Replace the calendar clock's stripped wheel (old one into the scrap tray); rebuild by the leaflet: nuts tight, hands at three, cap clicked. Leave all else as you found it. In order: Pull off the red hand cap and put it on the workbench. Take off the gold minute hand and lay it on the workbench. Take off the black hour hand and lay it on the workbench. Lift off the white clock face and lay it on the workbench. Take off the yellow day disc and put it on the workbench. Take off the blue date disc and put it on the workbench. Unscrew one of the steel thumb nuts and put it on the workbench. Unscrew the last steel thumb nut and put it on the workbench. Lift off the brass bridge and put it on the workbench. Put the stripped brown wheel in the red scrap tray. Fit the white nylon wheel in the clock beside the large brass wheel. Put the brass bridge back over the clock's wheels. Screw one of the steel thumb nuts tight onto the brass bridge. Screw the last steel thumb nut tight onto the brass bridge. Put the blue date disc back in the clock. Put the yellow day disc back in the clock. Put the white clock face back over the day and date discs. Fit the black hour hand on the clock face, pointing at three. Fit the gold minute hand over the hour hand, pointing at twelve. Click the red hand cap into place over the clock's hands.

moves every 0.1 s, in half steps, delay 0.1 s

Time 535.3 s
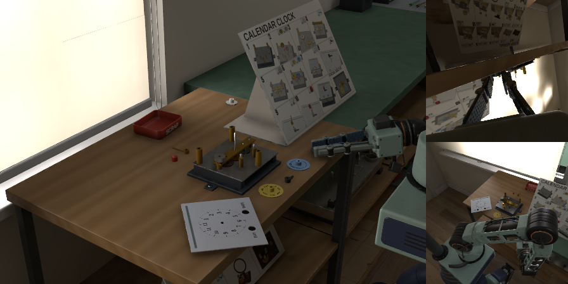C528 R565666552402519501499500400022e627565555

hold
hold
hold
hold
R500488500500500498500
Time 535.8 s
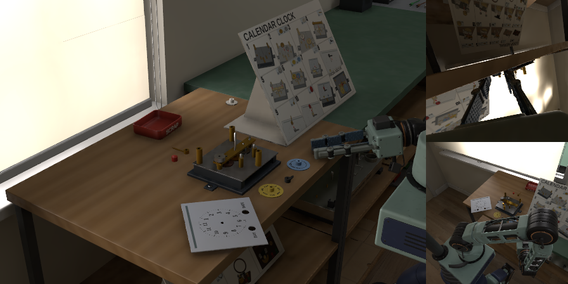C528 R565666552402519501499500400036e627565555

R498474499499500494500
R495466497500500492497
R493462496499500488500
R488464493500500475500
R483468490501500461500
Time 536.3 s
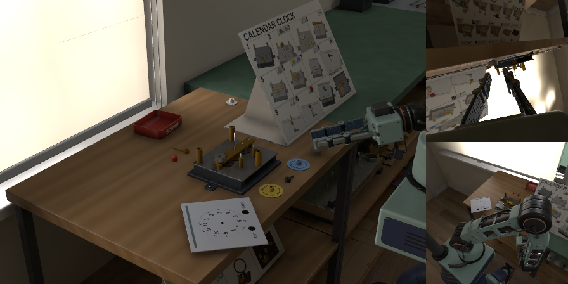C528 R564659551404528501499500400033e623554549

R476464487499500453500e418378371
R469460483498498449500
R464460480498500449500
R462464478499502453500
R460470477498504455500
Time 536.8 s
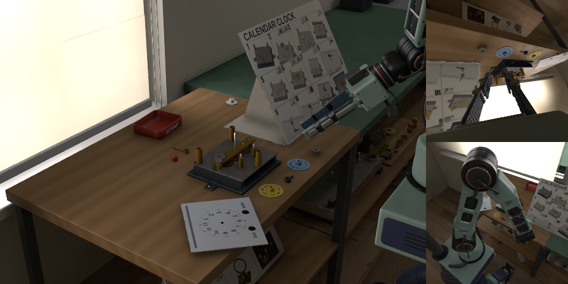C528 R556649546426567500499499400033e606524512

R458472477498504457500
R454472478499506459500
R449476475498506464500
R445480474498506466500
R442482473498508466500
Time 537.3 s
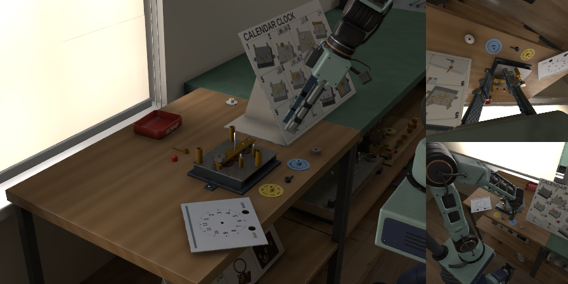C528 R543642539457590501495499400033e606517484

R442482471498508464500
R439484469497508462500
R437486470498510466500
R433490469498510476500
R424496465499512486500
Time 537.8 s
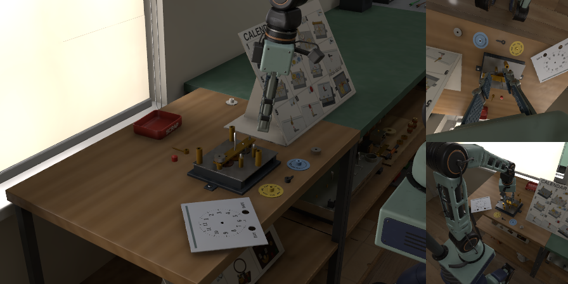C528 R526637530489599501488500401033e597519488

R408500458497512488500
R412508457498512490500
R431518467498510492500e432524506
R456530480499506496500e440520492
R477548489e455516494
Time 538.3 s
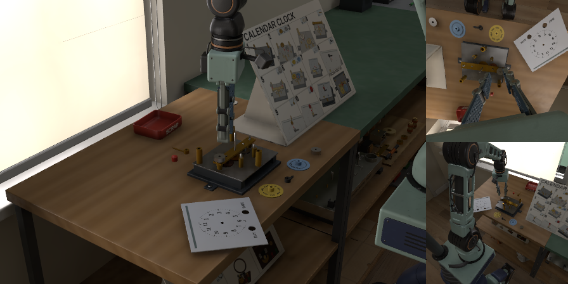C528 R505639520500600500478500402033e579524494

R491552496
R498540499
R500526500
R500518500
R500512502500500500467e493504496
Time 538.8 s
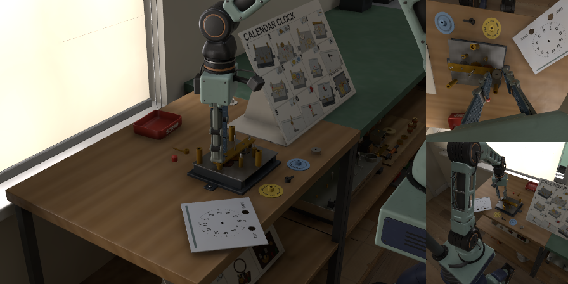C528 R503650519500600500478500402033e570528494

hold
R500500498
hold
hold
hold
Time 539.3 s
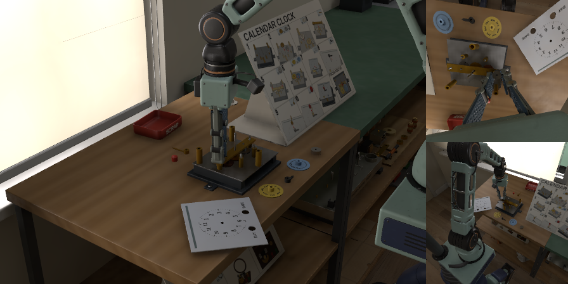C528 R503651520500600500478500403023e569528494

hold
hold
R500498498500468500500
R500498498500432500500
R500498500500408500500
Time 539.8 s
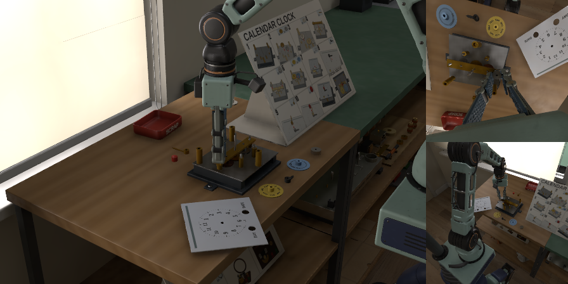C528 R503651520500600500494500400022e570528494

R500498500500396500500
R500498500500390500500
R500498500500388498500
R500498500501388498500
R500498500502388500500e510502526
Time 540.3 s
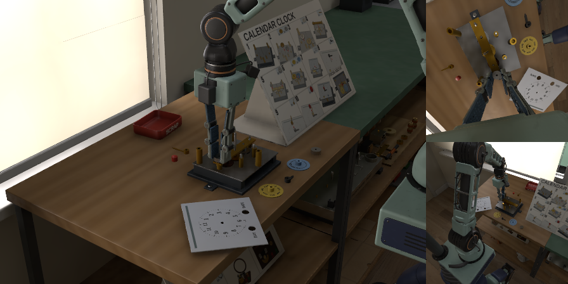C528 R503651519500600500581500441022e571529499

R500498500500390500500
R498500500500390500500
R498500500500388500500
R498500500501388498500
R498500500501388498500e509508531
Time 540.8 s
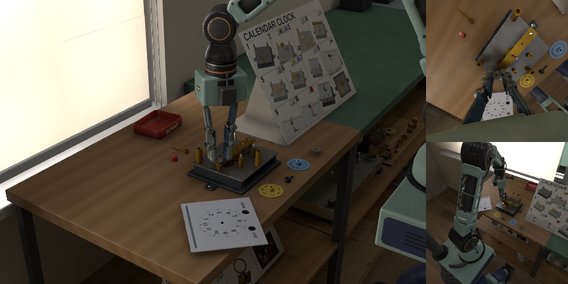C528 R503651519499600500591501542022e574529506

R498500500502390500500
R498500500500390500500
R498500500501390498500
R498500500501388498500
R498500500500390500500e511516537
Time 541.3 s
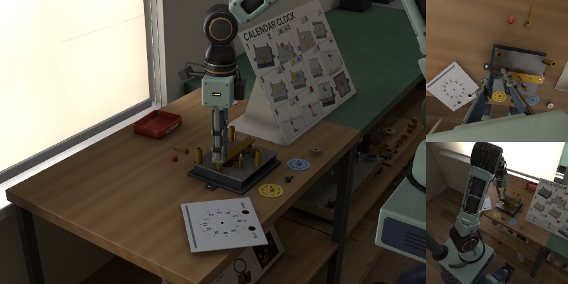C528 R503651519500600500509500600022e577532513

R498500500500390500500
R498500500502390500500
R498500499502388500500e510520541
R498500499500388500500
R498500499500388500500
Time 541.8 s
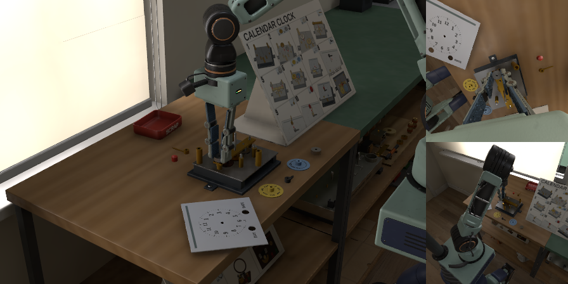C528 R503651520500600500417500556022e580536523

R498500499500390498500
R498500499500388498500
R498502499500390498500e509534545
R498502499500390498500
R498502499500390498500
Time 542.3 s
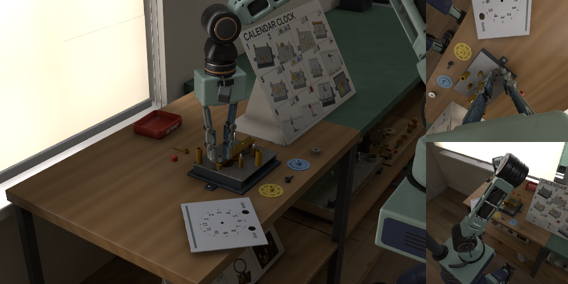C528 R503651520500600500410500456022e582543534

R498502499500388498500
R498502500500392500500e505542538
R498502500500412500500
R498502500502438500512
R498502500500466500500
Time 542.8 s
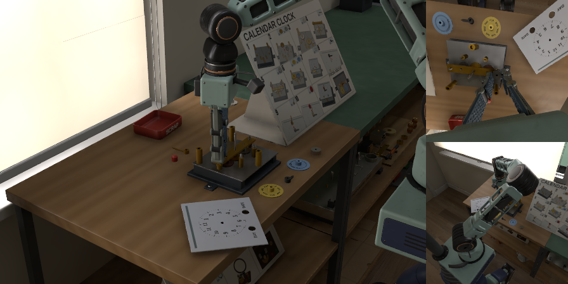C528 R503651519500600500482500402022e584553544

hold
hold
R501500498
hold
hold
